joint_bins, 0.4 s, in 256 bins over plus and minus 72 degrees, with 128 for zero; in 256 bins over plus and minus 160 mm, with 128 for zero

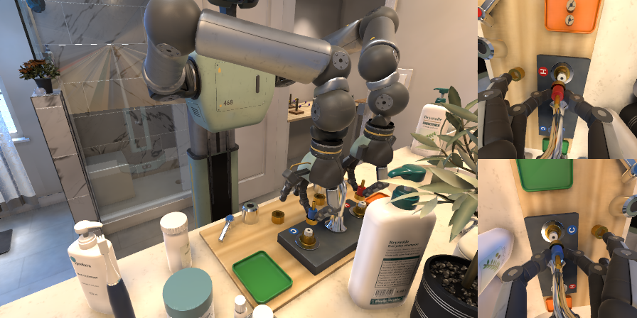R joints 115 15 -117 89 -71 28 -18, 555 -79 122, -6 1 -100, -100 0 6, 13, tips 0 -16 144, 23 78 145, 0 14 146, -23 78 145. L joints 117 16 -120 90 -70 29 -19, 554 97 123, -7 1 -100, 100 -1 -7, 13, tips 0 17 144, 23 -78 145, 0 -14 146, -23 -87 141. Torso joints 756. Base. Camera 863 -468 467, -77 48 -41, 53 85 -1

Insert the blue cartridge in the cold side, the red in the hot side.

128 128 128 127 128 128 127 0 128 128 128 128 128 128 128 128 128 128 128 128 128 127 128 126 128 128 127 0 128 129 129 128 128 128 128 127 129 128 128 128 128 128 128 128
